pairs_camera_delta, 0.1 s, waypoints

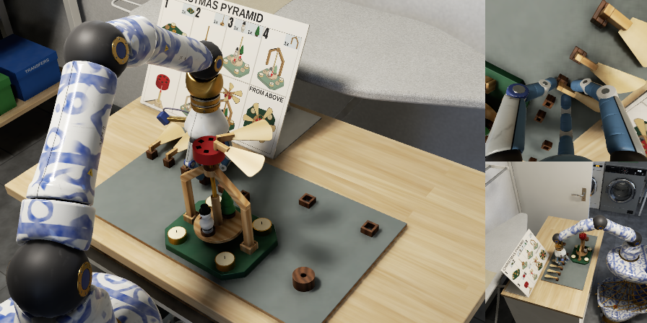R -72 14 1487, 1 84 55, 64 -43 64, 23, tips 0 -25 147, 15 8 146, -14 8 146. Base. Camera 959, -8 -78 -61

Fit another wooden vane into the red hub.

position x=+0 y=-1 z=+0 rotation rx=-0.7 ry=-0.1 rz=-0.1 grip=-8 thumb thumb_x=+0 thumb_y=-1 thumb_z=+0 index index_x=-6 index_y=-3 index_z=-2 middle middle_x=+6 middle_y=-3 middle_z=-2 | base forward=+0 left=+0 turn_left=+0.0
